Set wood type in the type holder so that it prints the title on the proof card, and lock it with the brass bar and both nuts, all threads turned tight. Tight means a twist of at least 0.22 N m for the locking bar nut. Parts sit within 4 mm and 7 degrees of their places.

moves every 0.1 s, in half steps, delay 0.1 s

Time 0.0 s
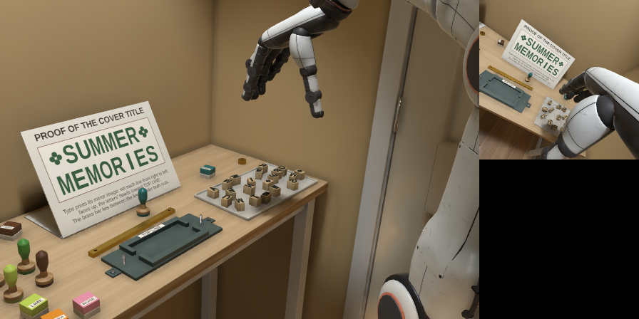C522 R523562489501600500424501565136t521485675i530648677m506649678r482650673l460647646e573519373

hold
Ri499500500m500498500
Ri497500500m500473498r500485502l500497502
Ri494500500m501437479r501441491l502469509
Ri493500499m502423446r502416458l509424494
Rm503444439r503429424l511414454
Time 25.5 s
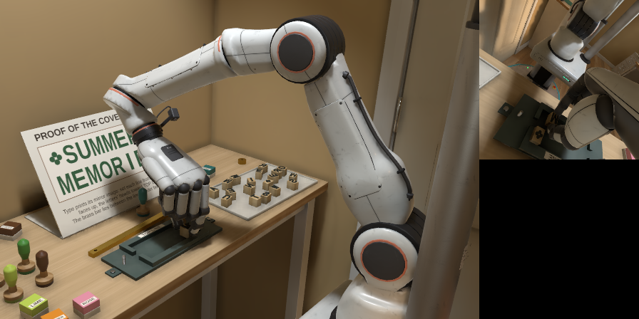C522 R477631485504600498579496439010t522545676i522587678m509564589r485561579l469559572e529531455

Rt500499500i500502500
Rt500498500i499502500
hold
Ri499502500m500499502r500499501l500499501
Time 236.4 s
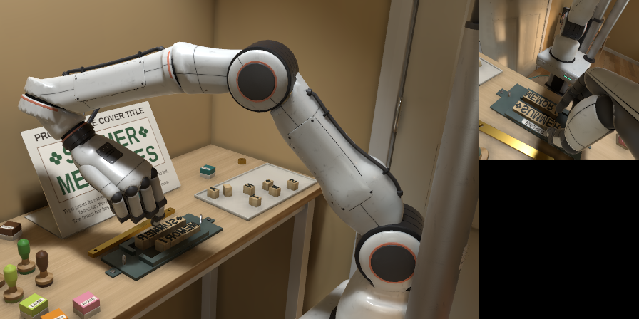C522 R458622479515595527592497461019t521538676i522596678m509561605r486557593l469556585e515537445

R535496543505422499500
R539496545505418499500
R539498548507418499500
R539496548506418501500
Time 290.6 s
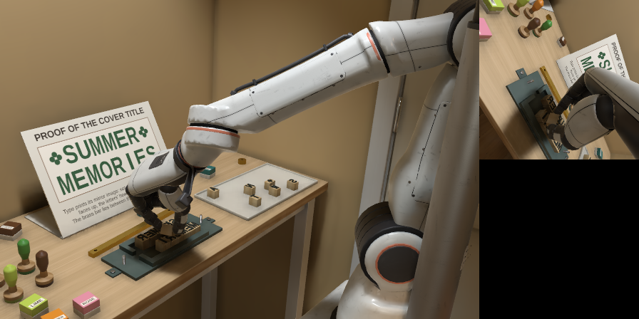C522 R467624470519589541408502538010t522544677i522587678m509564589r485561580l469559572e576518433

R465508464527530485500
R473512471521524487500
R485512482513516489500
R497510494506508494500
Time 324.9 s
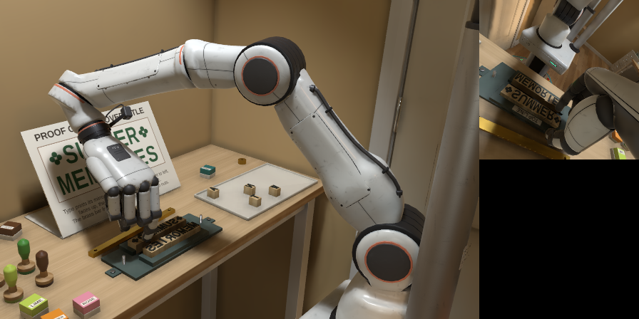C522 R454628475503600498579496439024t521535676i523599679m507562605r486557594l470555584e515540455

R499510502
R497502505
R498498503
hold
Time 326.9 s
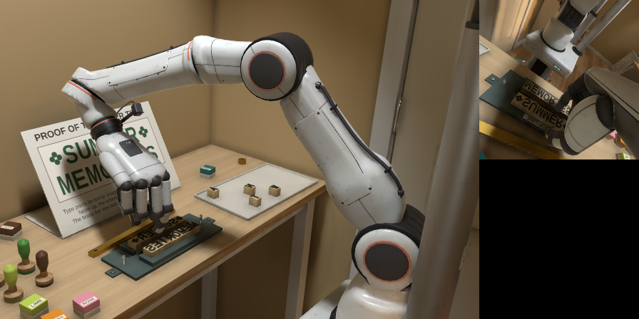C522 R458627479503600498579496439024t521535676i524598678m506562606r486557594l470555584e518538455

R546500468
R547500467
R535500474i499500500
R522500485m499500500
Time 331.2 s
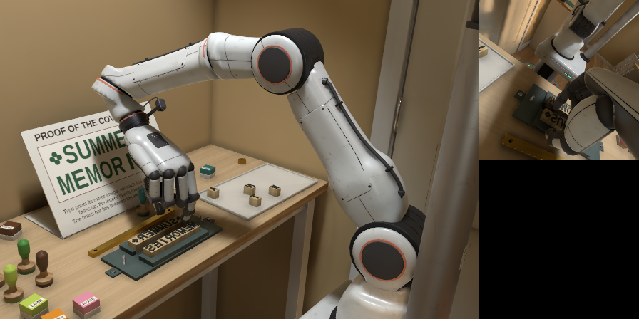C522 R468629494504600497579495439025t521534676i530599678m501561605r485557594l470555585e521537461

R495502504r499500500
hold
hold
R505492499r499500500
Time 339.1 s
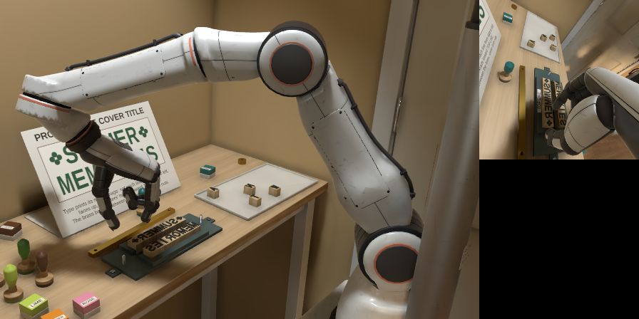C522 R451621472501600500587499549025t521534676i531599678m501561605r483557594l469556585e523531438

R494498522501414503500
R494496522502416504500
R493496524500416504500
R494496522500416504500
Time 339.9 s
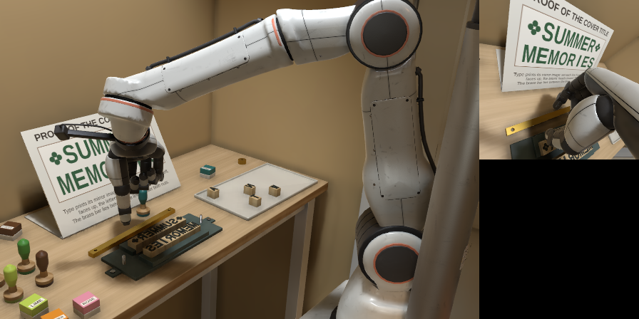C522 R446621482502600498468503595025t521534676i531599678m501561605r483557594l469556585e557519435

R495498520498434503500
R496504516498444503500
R496516516500450504500
R497526514500458504500
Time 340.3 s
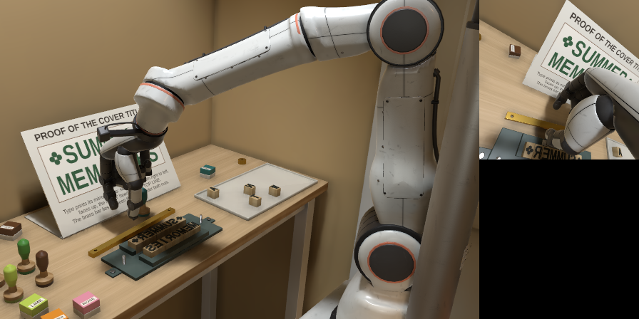C522 R445622485504600497430505572025t521534676i531599678m501561605r483557594l469556585e560518436

R499530511500476504500
R501522505501490503500
R503510502
hold
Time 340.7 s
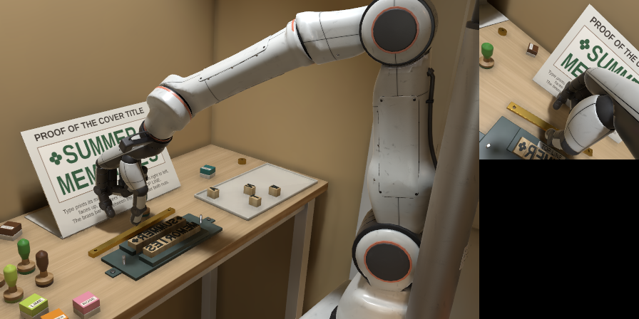C522 R444628487504600499416504555025t521534676i531599678m501561605r483557594l469556585e559518437

hold
hold
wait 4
R504500498499500502500t500505500m500501501r501500500
R506500497t500510500i499494499
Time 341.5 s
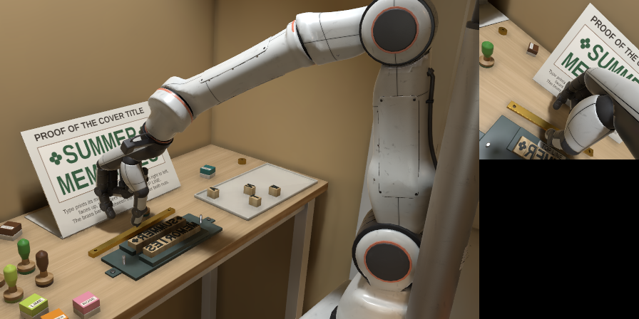C522 R444628487503600499417503555025t521534676i531599678m501561605r483557594l469556585e559518437

R506504497499500502500i499493499
R505508499499502502500t500503500i499493500
R504516500t500502500i499494500
R503522499i499493500m500501501r499500500
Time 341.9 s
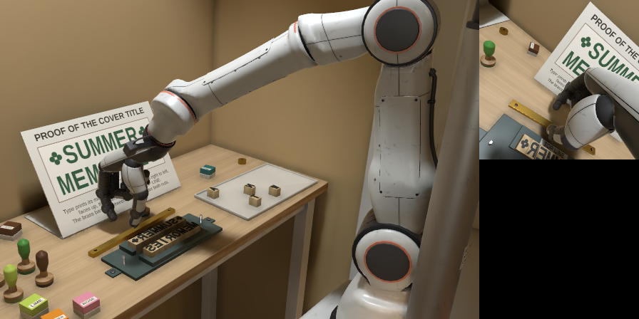C522 R445630486502600498417503556015t522543676i531597679m501561605r484557594l469556585e559518437

R503526499i499492499
R500522500t500502499i499499498m500501500r499500499l501500499
R500516500t499501500i498501499m500501501l501500500
R502510501i499497500
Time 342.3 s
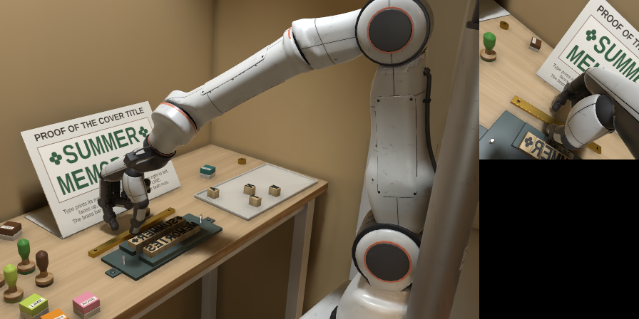C522 R445635486502600498417503556011t522545676i531594678m501561604r484557594l469556584e557519438

R502508501t500499501i499496501
R502506501501500503500i499494500
Rt501501500i499503499
Rt500506499i499499499m500501500r500500498l501500499
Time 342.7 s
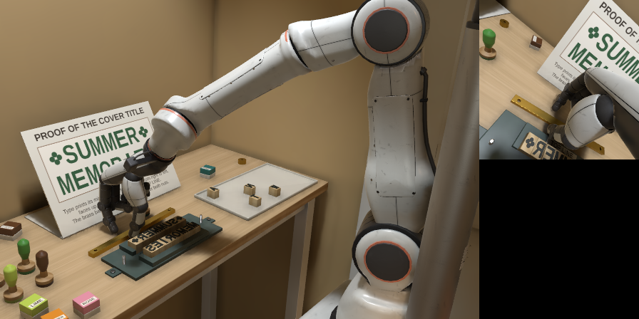C522 R445636486500600498417501556012t521544677i531594679m501560604r484557594l469556584e556519438

Rt501509498i500495498m500500496r500500496l501501496
Rt501509498i498494499m502499495r501500496l502501496
Ri497496499m503499495r501501496l502501496
Ri496499500m504499495r501501496l501501497
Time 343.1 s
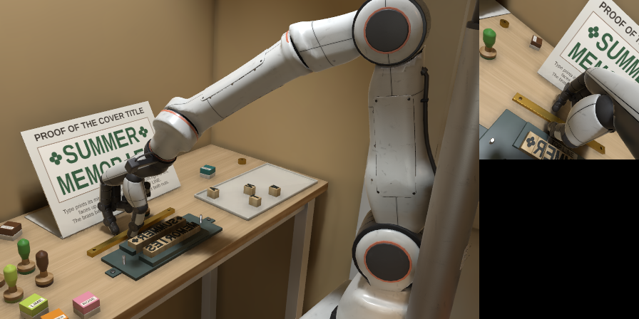C522 R445637486501600498417502556003t522551676i530590677m502560600r484557590l469557581e556519438

Ri497499500m503500495r500501496l501501497
Ri497499500m503500495r500501496l501501497
Rt500503499m502501496r500501496l501501497
Ri498499499m502501497r500501496l500501497
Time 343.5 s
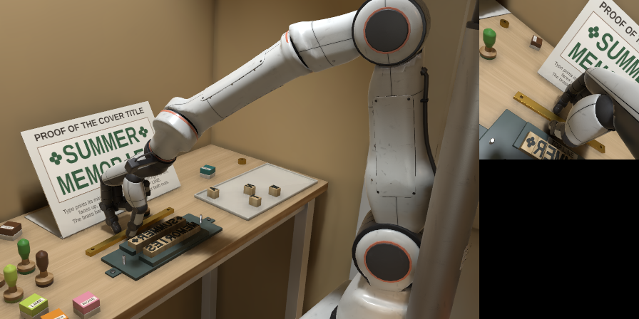C522 R445637486501600498417502556000t522553675i526589677m506560594r485558585l469558577e556519438

R500500500t500503499m501502498r500501496l500501497
Rt499500500i498501500m501502499r500502497
R497498498500502500500m501502501r500502499l501500500
R491500495500506500500r500501501l501499501
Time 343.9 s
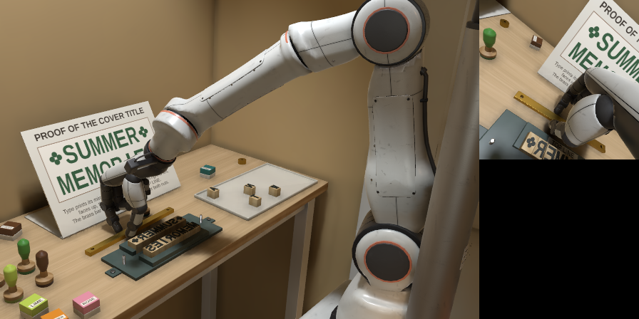C522 R445637486501600498417502556001t522553675i524589676m508562591r485559581l469559573e556519438

R485500494500510500500m500500502r500500502l501499502
R480500491500514500500t501501500i499501501m501500502
R475500491500516500500
R470500488500516500500r500500501
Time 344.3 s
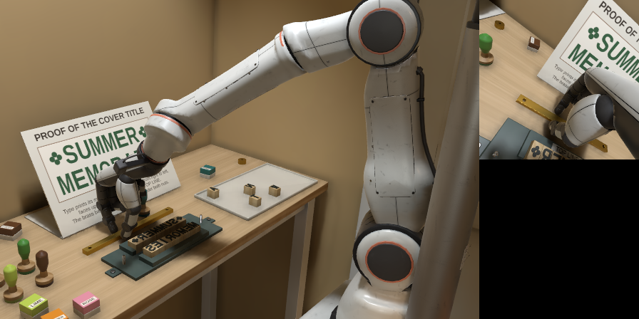C522 R442637485501600498421502562002t521552675i523589676m509562593r486560583l469558575e554519438

R469500485500518500500t501503500i500499500m500500501
R469500485500520500500
R469500485500520500500i500499500
R475500488500516500500t501503500l501500501
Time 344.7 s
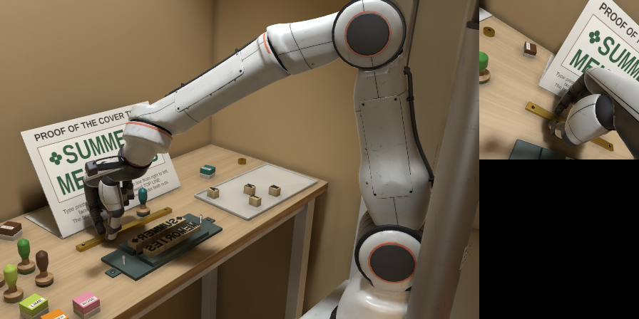C522 R435636482500600498431502572001t521553675i523589677m509562594r486560584l469558575e548521439

R488500493
R497500498500502500500i500499500
Ri500498500
Rt500503499
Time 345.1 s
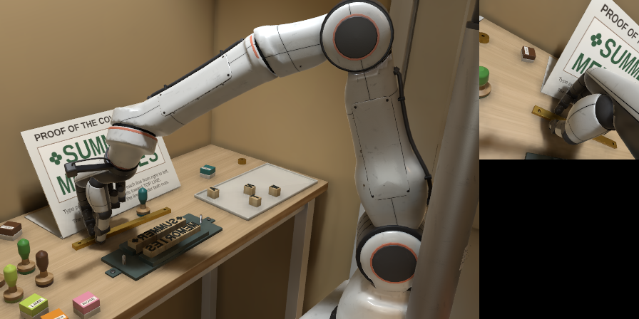C522 R431636481500600498437502577000t521555676i522588677m509562594r486560584l470558576e544522439

R502498501
Ri500498500
hold
Rt501503499i500497499
hold
Rt501504499m500500501r500499500l500499501
Rm500500502r500499501
R501498498m500500503r500499502
R499498497l501500501
R496498495l501500501
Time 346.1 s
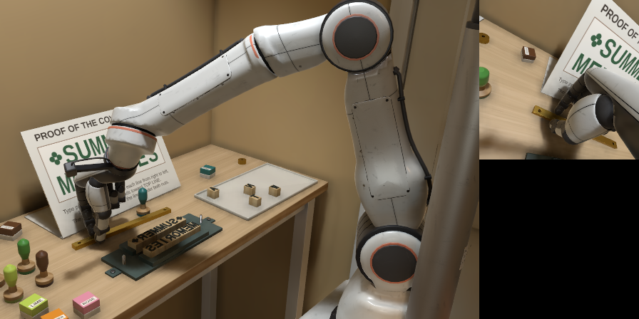C522 R431636480500600498437502577000t521555676i522588677m510562596r486559586l469557577e544522439

R492500491
R487500486500498500500
R485500482t501502499
R483500481500498500500
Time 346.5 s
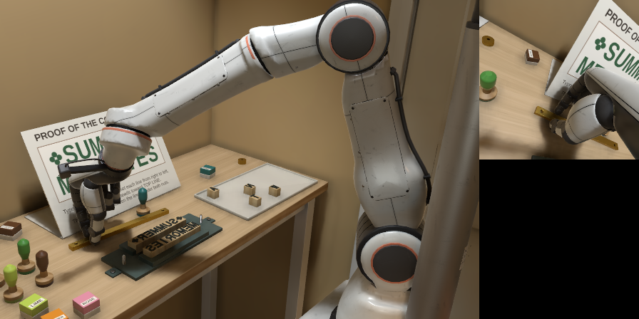C522 R428636478500600498436502577000t521556675i522588677m510562597r486559586l469557578e543522438

R483500481t501502500
R483498481
R486498485500498500500i500496499
R490500490t501503499
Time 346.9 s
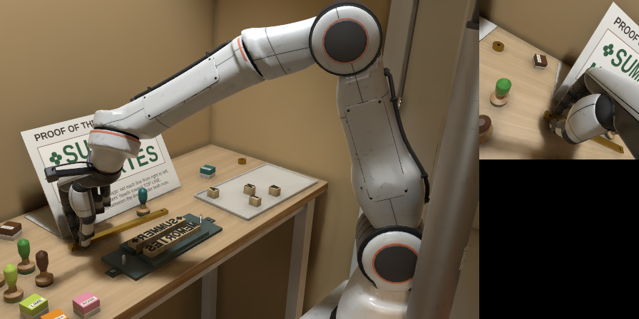C522 R424636474501600498435502576000t521555676i522588677m510562597r486559586l469557578e539523438

R494500494
R498500496
hold
hold
hold
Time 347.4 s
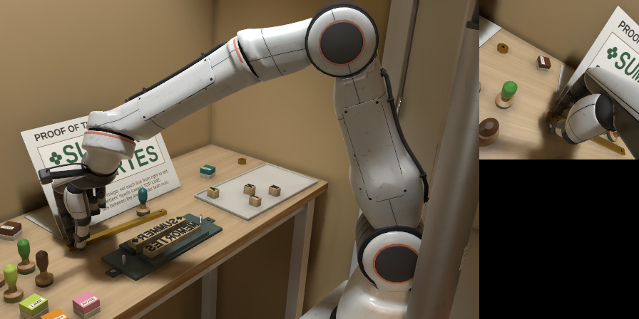C522 R423636473501600498435502576000t520555676i522588677m510562597r486559586l469557578e538523437

Rt500502500i500498500
R500498500t500499500i500499500
R503498502499498502500i500501500
R508500507501496503500t501499500i500501500
R513500517503494502500i500501500
R518500524503490502500
R520500525503490502500i500501500
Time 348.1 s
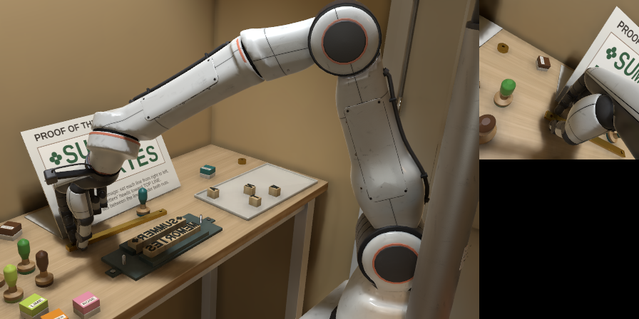C522 R424636475500600500432500573001t521553676i522589677m510562597r486559586l469557578e541523438

R514498520503494502500
R509498512502496501500t499500499
hold
Ri500498500
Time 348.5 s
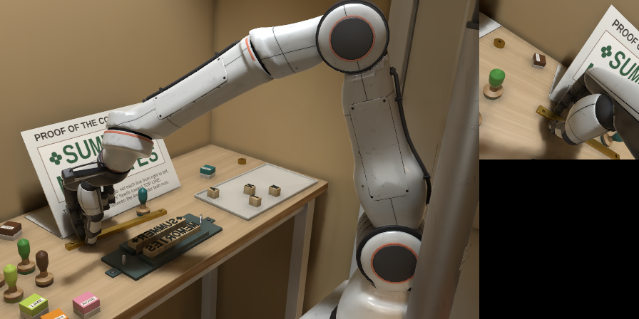C522 R426636479499600501428498570002t521553676i522590677m510562597r486559586l469557578e543522439

Rt499501500i500497500
Rt500496501i499499501m499499508r500499508l501498507
R502500501i499499501
Ri500497501r500499506
Ri501496500
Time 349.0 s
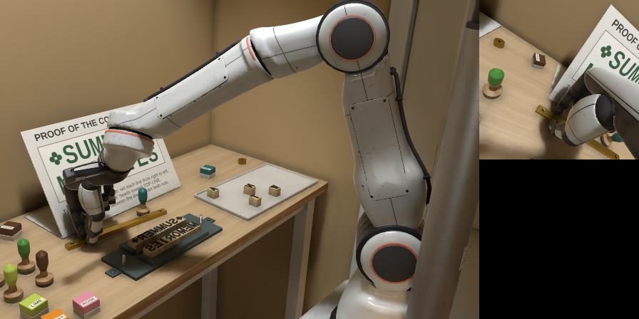C522 R426636479499600501428498570002t521551676i522588678m509561604r486557593l470555584e543522439

Ri501494500
Rt501502500i501496499
Rt501508498i501491497m500500497r500500497l500501497
Rt502514496i502486495m500500495r500500496l501500496
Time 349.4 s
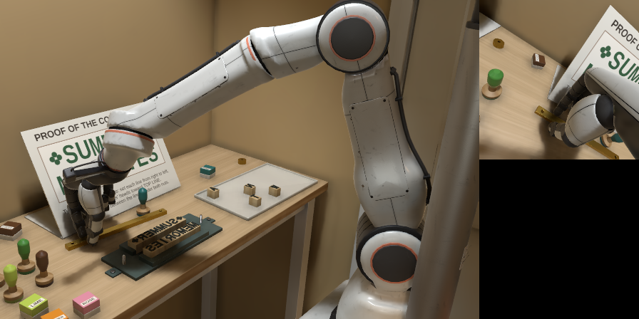C522 R426636479498600501428498570002t521550676i523585679m509561605r486557594l470555585e543522439

R503502499t502515495i502486495r500500496l501501496
Rm500500495r500500496l501501496
Rm500500496r500500496l501501496
Rt501508498i501492498m500500496r500501496
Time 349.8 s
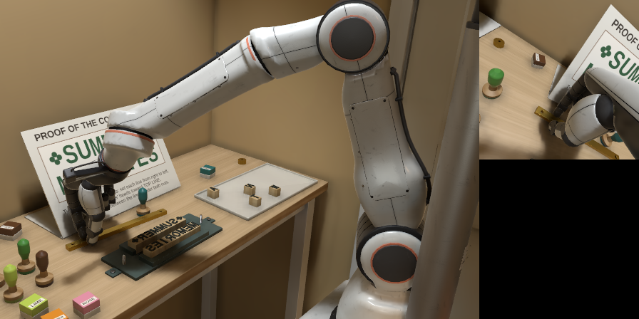C522 R426636479499600501428498570000t521552676i523582677m509562600r486557589l470556580e543522439

Rt500504499i500496499m500500496r500501496l500501497
hold
Rm500501500r499501500l500500501
hold
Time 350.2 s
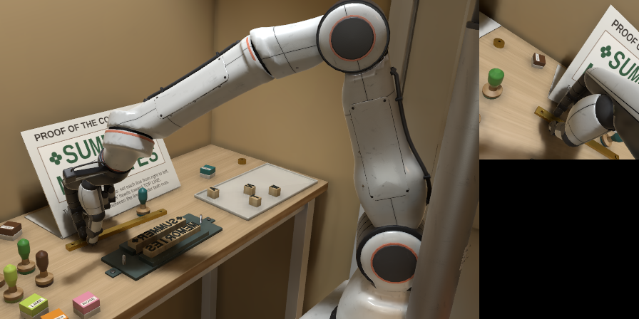C522 R426636479499600501428498570000t521551676i522583678m509562595r486558584l470557576e543522438

Rm500500502r500501502
Rm500499502r500500501
R503500499t501504499r500500501l500500501
R501498498
R499498497
R495498493500502500500t501506498i501494498l501500500
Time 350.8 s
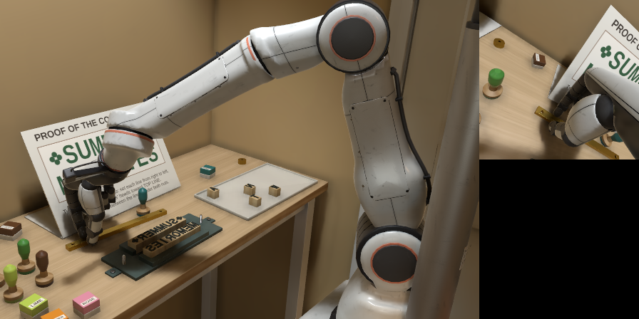C522 R426636478499600501428498570000t521551676i522583678m509562597r486558587l469557579e543522438

R491498488
R486498485500502500500m500501499r500500498l501500499
R486498485500502500500
R487498483500502500500
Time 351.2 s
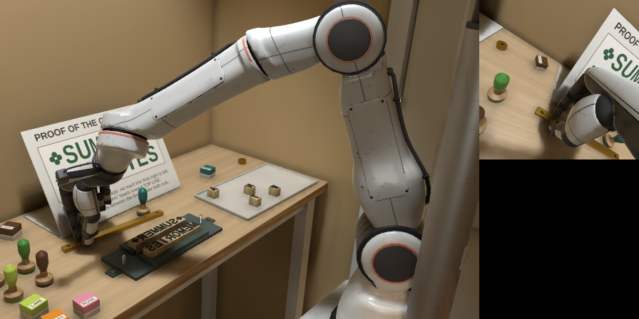C522 R424636476499600501430498571000t521552676i523583678m509562597r486558586l470557578e540523438

R487498483500502500500
R489498487500502500500t501504499i501495499m500500499
R492500493
Rm500500501r500500501
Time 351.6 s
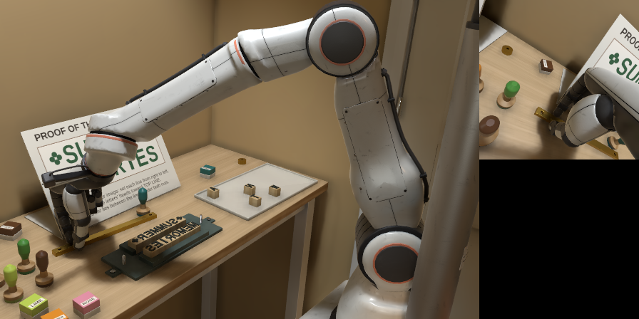C522 R421636473499600502431498572000t521552676i523583678m509563596r486558585l470557578e538524437

R501500498
hold
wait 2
R500500496499502502500
R499500493
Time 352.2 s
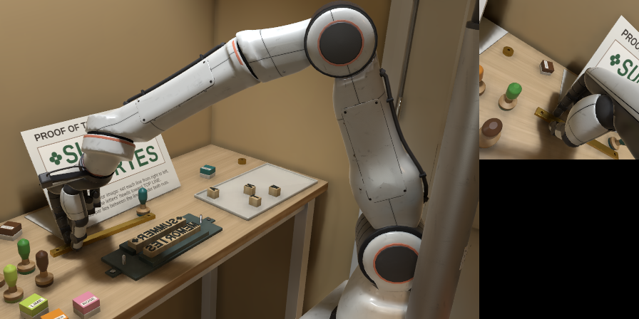C522 R420636473499600501431498572000t521552676i523583678m509563597r486558586l470557578e538524437

R498500487500502500500
R496500484500502500500
R495500485500502500500
R499500490500502500500t501503499i500497499m500500501r500500501l500500501
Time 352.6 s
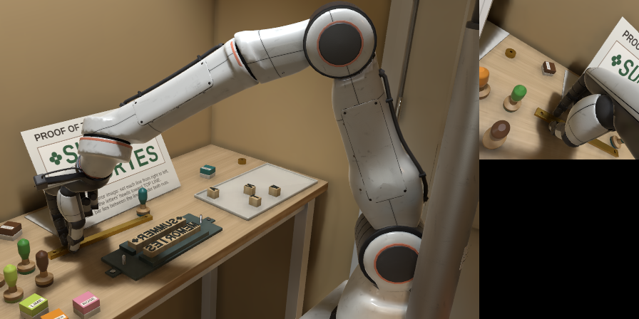C522 R419636470499600501432498573000t521552676i523583678m509563597r486558586l470557578e537524436

Rt500501500i500499500m500500501r500500501
Rt500499500i500501500m500500499r500500499l500500499
Rt500498500i500501500m500500499r500500499l500500499
Rt500497500i500502500
Ri500502500
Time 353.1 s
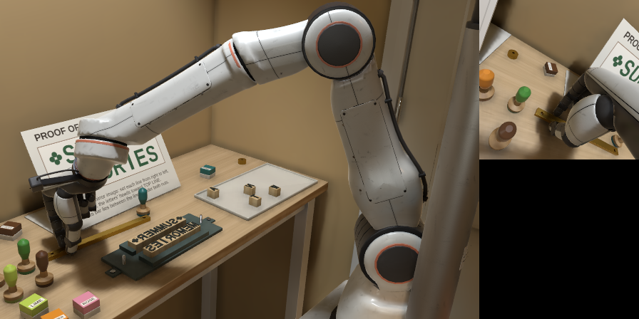C522 R419636469499600502433498574002t520550676i523585678m509563597r486558586l469557577e537524436

Rt500495500i499505499m500500502r500500502l501500501
Rt501495501i499506500m500499504r500500503l501499503
Rm500498505r500499506l501499505
Rt501496501i499502501m499499505r500498504l500499505
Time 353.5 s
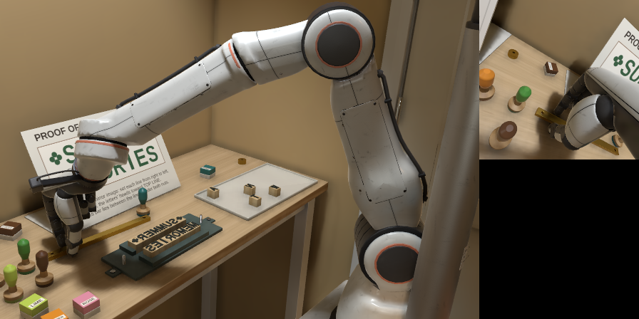C522 R419636469499600501433498574009t520546676i522590678m509562600r486558588l470556580e537524436

R502496501r500500503l500500503
R503484499t501497501i500499500m500501503r500500502l500500502
R504468500t501496500i500501499m500501502
R518454505t500492500i499507500
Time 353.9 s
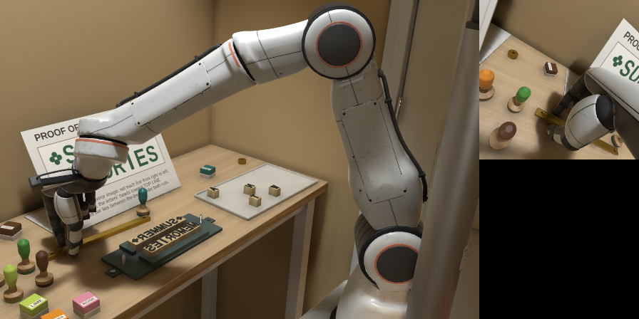C522 R419634469499600501433498574013t521542677i522591678m509562604r486557593l469556584e538523436

R534450513500498500500t500492500i500508500
R558462519500494500500i500506500
R576478525500494500500
R566490522500496500500
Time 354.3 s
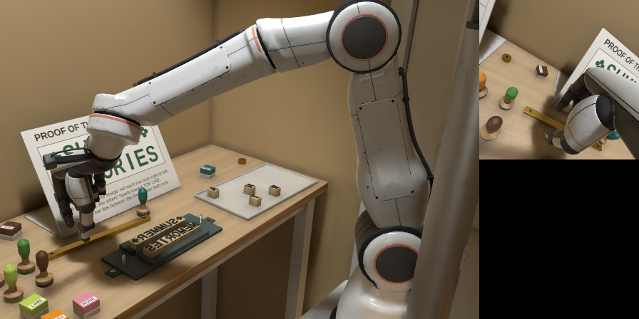C522 R428626472498600502431498572025t521534677i522598678m509562605r486557593l469556584e552519435

R543494513
R521498507499498497500
hold
hold
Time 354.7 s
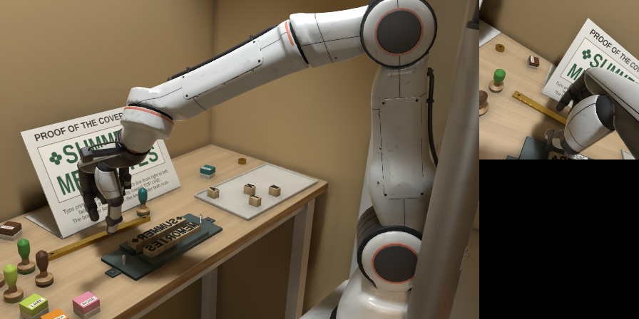C522 R436625474498600501429498570025t521534677i522598678m509562605r486557593l469556584e557519435

hold
Ri499501500
Rt500495501i499508502
Rt500480503i499520503
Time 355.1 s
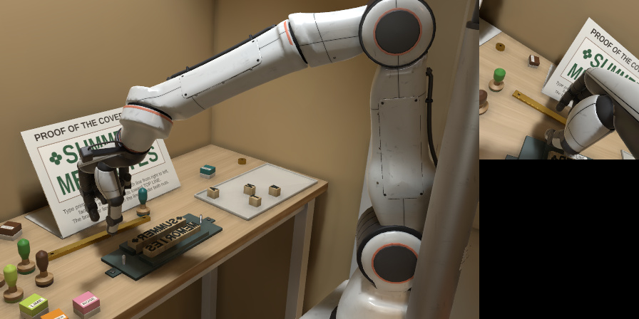C522 R436625474499600501429498571027t521533677i521600678m509562605r486557593l469556584e556519435

Rt500463501i500537501
Rt500460498i500536498
Rt500470495i501528495
hold
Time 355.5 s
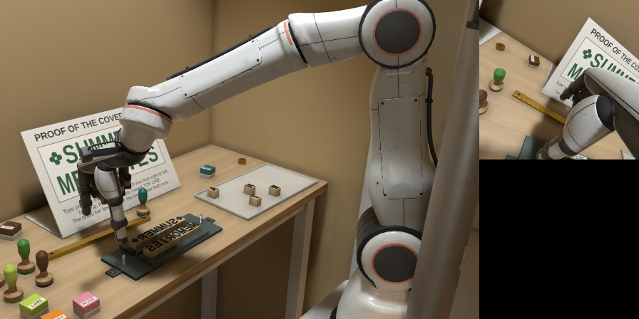C522 R436625474499600501429498571086t521494678i521640679m509562605r486557593l469556584e556519435

hold
Ri500503499
Rt500499500
Rt500509502i499497501
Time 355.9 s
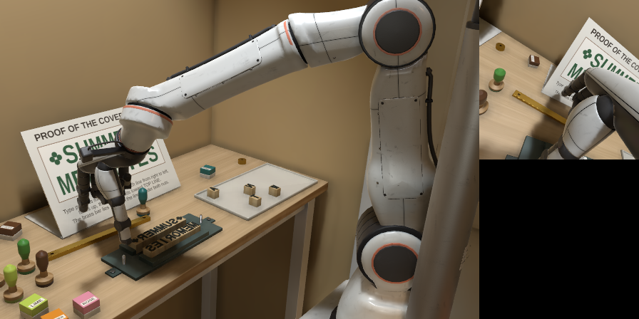C522 R436625474499600501429498571100t521484675i522647677m509562605r486557593l469556584e556519435

R502498501t500515502i499491502
Rt500516501i500488501
R501498503t500511500i500488500
R499498502t500510499i500491499
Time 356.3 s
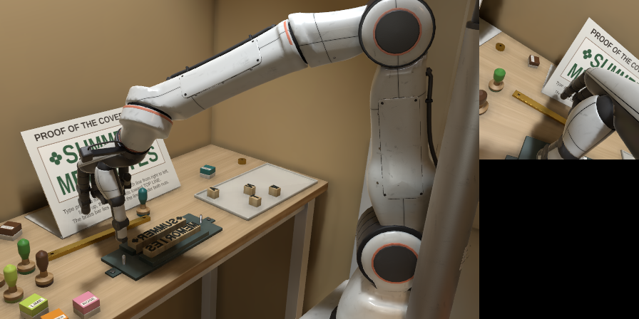C522 R436625474499600501429498571078t521500677i521636679m509562605r486557593l469556584e556519435

R499498502t500512500i500489500
Rt500513500i500488500
R501498503t500512500i500487500
R498498503t500510496i500488497
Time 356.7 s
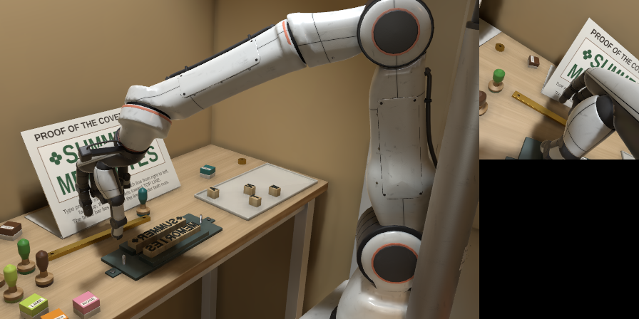C522 R435625475499600501429498571054t521516677i521619678m509562605r486557593l469556584e556519435

R498498503t500509492i500488489
R497500505500498500500t501509485i502488482
R496498507t501507485i502489482
R495498504t500503492i502490490
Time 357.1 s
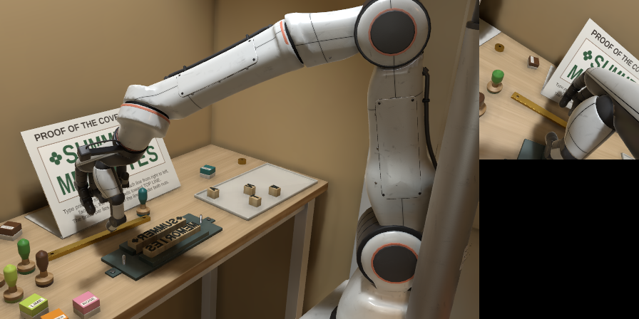C522 R434625476499600501429498570032t522529662i523602660m509562605r486557593l469556584e555519436

R495498504t501506492i501490496
R495498504t502511495i501494499
R497498505i501495500
R497498505t501507499i500497500
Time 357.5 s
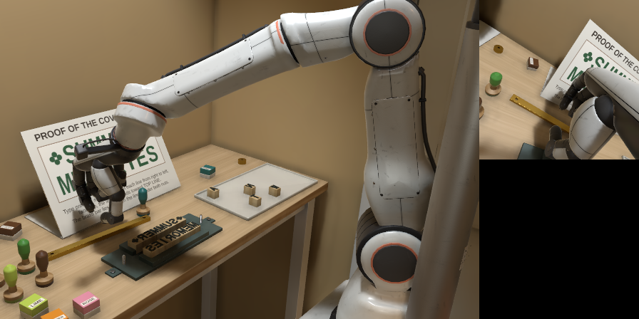C522 R433625477499600501429499570020t524537655i524594656m509562605r486557593l469556584e554519436

R494498506499498502500t500504500
R494498506t500500499i500498499
R497498505t500498500i500499500
R497498505t500498500
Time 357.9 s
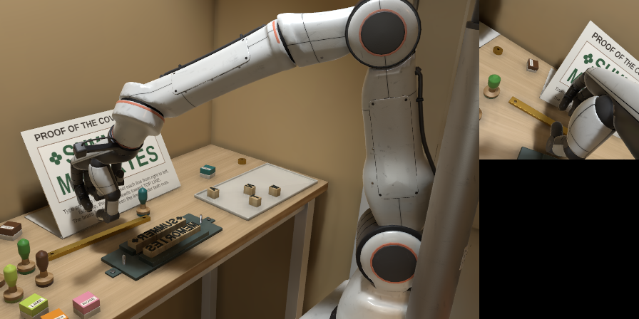C522 R432625478499600501428499569014t524541654i524591656m509562605r486557593l469556584e552519436

R497498505t501503499i501496499m500500498r499500499l501500499
R497498505502498501500t500503500i500499500m500500501r499500501l501500500
R497498505t500503499i500498499m500500501r499500500
R497498505500500500500t500500501i500501501r500500501l500500501
